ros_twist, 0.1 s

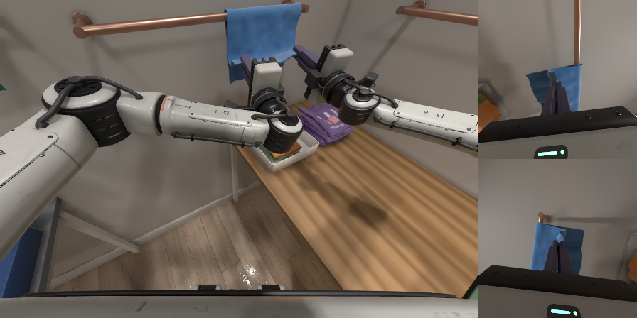R 699 -174 1120, 94 31 12, 12 4 -99, 4. L 621 -18 1118, 97 23 11, -11 -3 99, 3. Base. Head 0 50. Camera 147 0 1281, 64 0 -77, 0 -100 0

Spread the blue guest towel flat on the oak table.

right_twist: {linear: {x: -0.063, y: -0.028, z: 0.062}, angular: {x: -0.08, y: 0.29, z: -0.03}}
right_gripper: {position: 0.000}
left_twist: {linear: {x: -0.052, y: -0.019, z: 0.056}, angular: {x: -0.09, y: 0.27, z: -0.21}}
left_gripper: {position: 0.001}
cmd_vel: {linear: {x: 0.000, y: 0.000}, angular: {z: 0.00}}
head: {pan: 0.00, tilt: 0.00}
